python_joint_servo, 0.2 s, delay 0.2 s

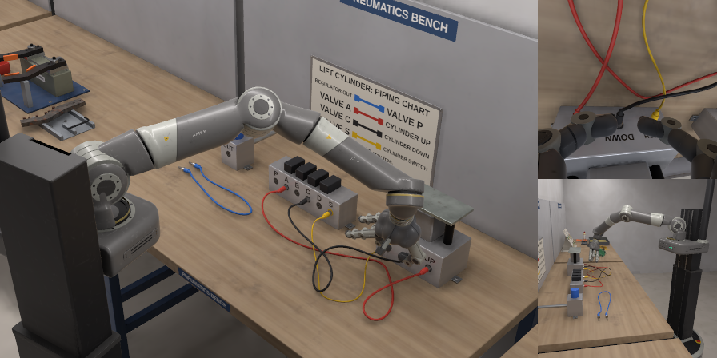R joints 29 75 -44 62 -84 -78 34, 598 -493 99, 32 17 -93, 8 98 20, 22, tips 0 -24 158, 30 125 157, 0 22 160, -30 124 157. Torso joints 876. Base. Camera -958 -1121 1401, 70 46 -54, 55 -84 0
arm.servo_j([0.504, 1.316, -0.765, 1.084, -1.472, -1.362, 0.595])
arm.gripper.move(0.022)
arm.move_thumb(0.000, -0.024, 0.158)
arm.move_index(0.030, 0.125, 0.157)
arm.move_middle(0.000, 0.022, 0.160)
arm.move_ring(-0.030, 0.124, 0.157)
torso.move(0.876)
base.move(0.000, 0.000, 0.000)

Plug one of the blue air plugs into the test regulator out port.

arm.servo_j([0.416, 1.156, -0.827, 1.334, -1.469, -1.407, 0.465])
arm.gripper.move(0.028)
arm.move_thumb(0.000, -0.027, 0.158)
arm.move_middle(0.000, 0.025, 0.160)
arm.move_ring(-0.030, 0.125, 0.157)
